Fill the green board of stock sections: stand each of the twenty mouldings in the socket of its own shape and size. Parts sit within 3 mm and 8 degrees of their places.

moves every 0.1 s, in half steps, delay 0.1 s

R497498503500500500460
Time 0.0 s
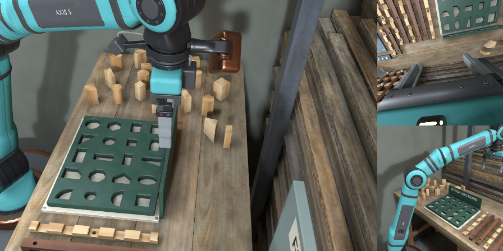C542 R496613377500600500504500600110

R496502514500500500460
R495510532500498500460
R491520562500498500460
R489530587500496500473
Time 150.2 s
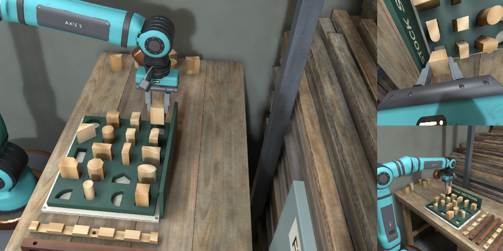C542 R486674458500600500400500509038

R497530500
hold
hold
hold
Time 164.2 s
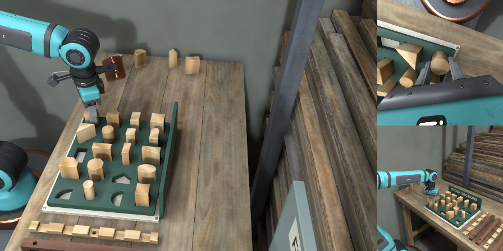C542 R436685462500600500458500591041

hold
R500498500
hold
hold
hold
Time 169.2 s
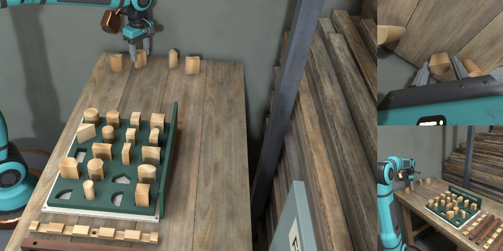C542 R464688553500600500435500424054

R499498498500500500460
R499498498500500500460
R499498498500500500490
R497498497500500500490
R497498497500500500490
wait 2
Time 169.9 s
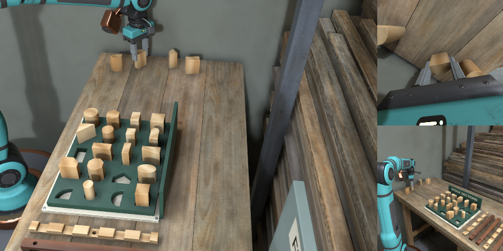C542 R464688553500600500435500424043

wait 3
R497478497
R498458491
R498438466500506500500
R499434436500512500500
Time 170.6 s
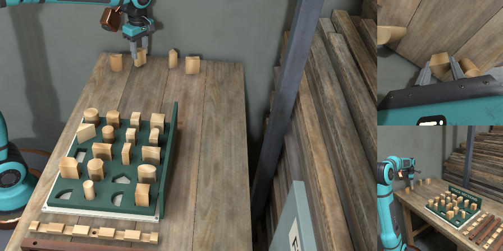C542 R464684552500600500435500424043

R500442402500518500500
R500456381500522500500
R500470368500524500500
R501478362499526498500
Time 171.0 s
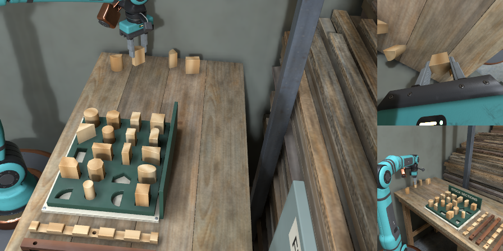C542 R464675537500600501428500431043

R501482359499526498500
R501482359499526498500
R501484359497526500500
R501484362497526500500
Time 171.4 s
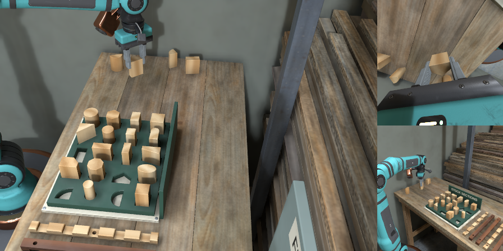C542 R464672514500600501418501443043

R502484361497526500500
R501484362498526501500
R501482359500526500500
R501484359497526500500
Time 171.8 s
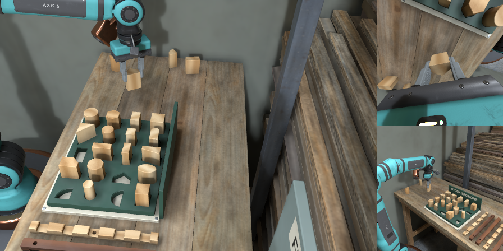C542 R464670491500600501411500455043

R501482359497526500500
R501484362497526500500
R502484361497526500500
R502484361497526500500
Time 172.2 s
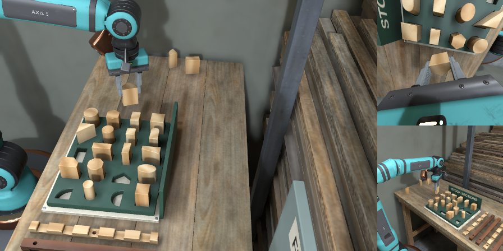C542 R464668468500600501405500469043

R501484359497526500500
R499484361497526500500
R501484362497526500500
R502484361497526500500
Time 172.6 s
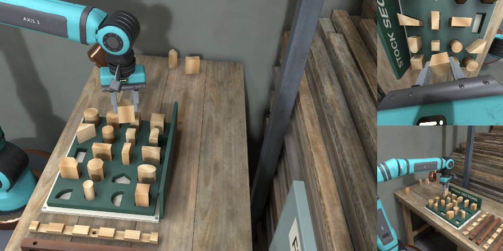C542 R465665445500600501401500484043

R502488361498526501500
R502494361500526500500
R500516368500524500500
R500544381497522500500
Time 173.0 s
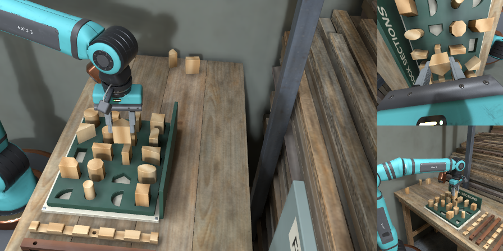C542 R465664423500600501400500498043

R502568411497516500500
R500580443497512500500
R500572472
R498554491
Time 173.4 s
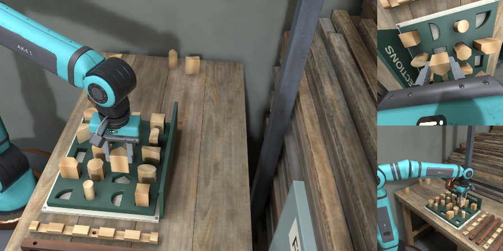C542 R465675408500600501400500508043

R499530498
hold
hold
hold
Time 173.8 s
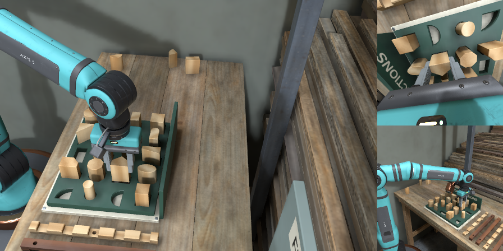C542 R465680408500600500400500508043

hold
hold
hold
R498498504
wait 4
R498498501
R498500501
R498504501
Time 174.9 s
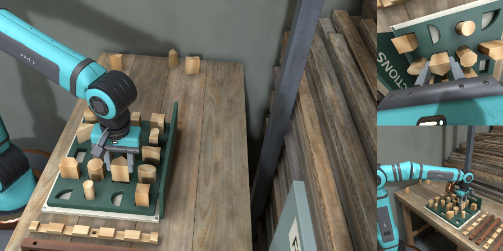C542 R465680408500600500400500508043

R498508501
R498510501
R498512501
R498512501
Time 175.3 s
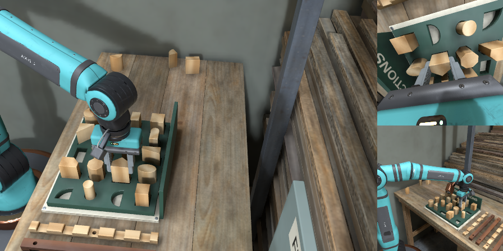C542 R465682408500600500400500508043

R498514501
R498512501
R498512501
R498508501
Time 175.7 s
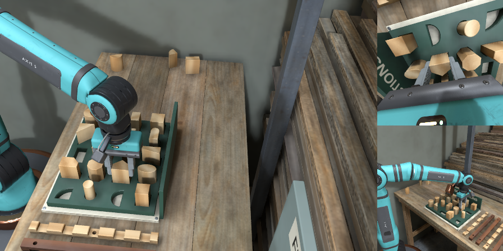C542 R465684408500600500400500508043

hold
R498502501
hold
hold
R498498501
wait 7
R498498501500500500510
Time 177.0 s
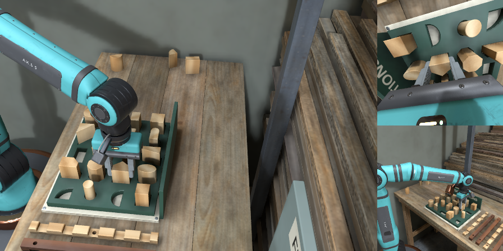C542 R465685408500600500400500508043

R498498501500500500509
hold
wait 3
R498478501
R501456504500498500500
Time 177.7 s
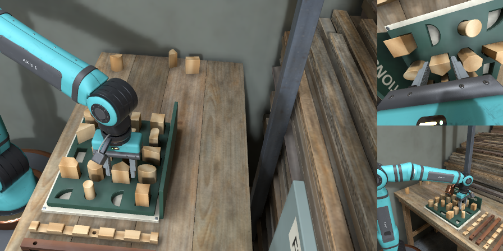C542 R465685408500600500400500508052

R504426517500494500500
R511410535500488500500
R520414569500476500500
R530432597500464500500
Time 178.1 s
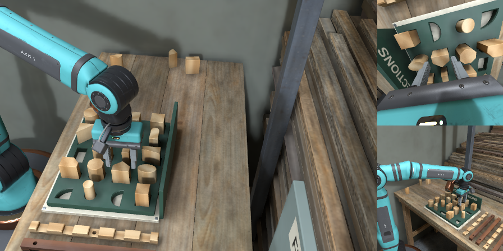C542 R466676410500600500400500505052

R538460622500456500500
R541484632500452500500
R543500638502450499500
R543506638502450499500
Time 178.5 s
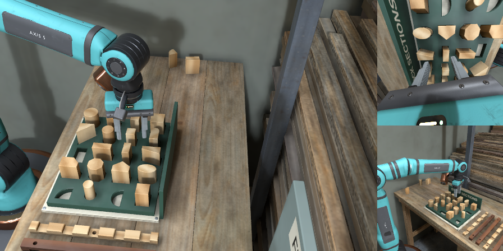C542 R472667427500600500401500483052

R545508639502450499500
R545508639502450499500
R545510639502448499500
R545510639502448499500
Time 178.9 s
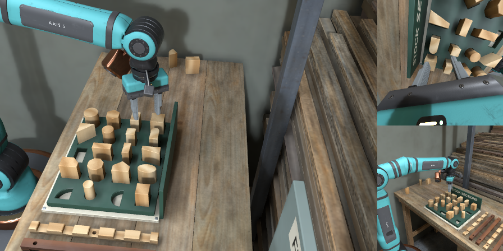C542 R480669450500600500410500456052

R543510638502448499500
R543510638502450499500
R543510638503450500500
R545510639501450502500
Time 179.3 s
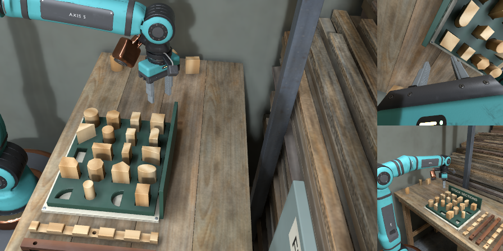C542 R487670472500600500427500432052

R545510639501448502500
R545510639502448499500
R543510638502448499500
R543510638502450499500
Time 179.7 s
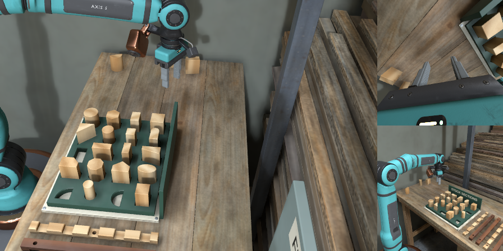C542 R495672495499600500449499414052

R543510638502450499500
R543510638502450499500
R544510635503450500500
R542510633503450500500
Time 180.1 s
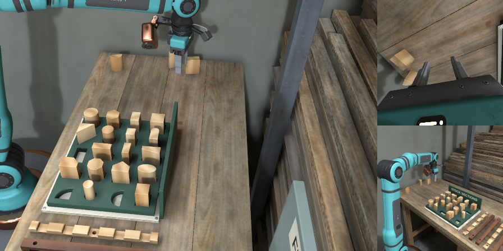C542 R503674518500600500476500403052

R539514620503454500500
R532516605502462499500
R523520575502472499500
R514520548502482499500
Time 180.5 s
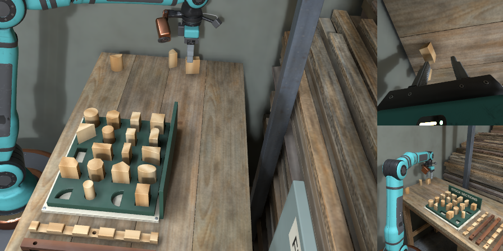C542 R510676539500600500503500400052

R506514523500490500500
hold
hold
hold
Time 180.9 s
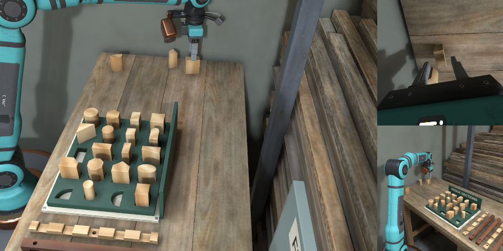C542 R512679546500600500511500401052

hold
hold
hold
R498496494
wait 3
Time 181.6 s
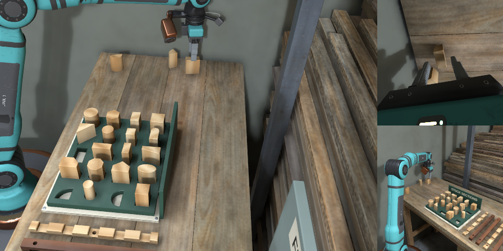C542 R512679545500600500511500401052

R499498498
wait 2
R499516498502500499483
R500532500
R500540500
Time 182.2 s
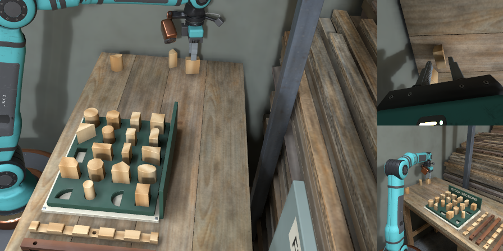C542 R512681545500600500511500401035

R499536498
R499524498
R496516498
hold
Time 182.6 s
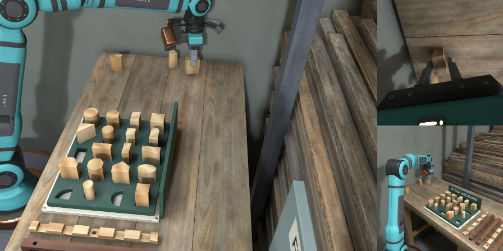C542 R512687545500600500511500401035

hold
hold
R499496498500500500465
hold
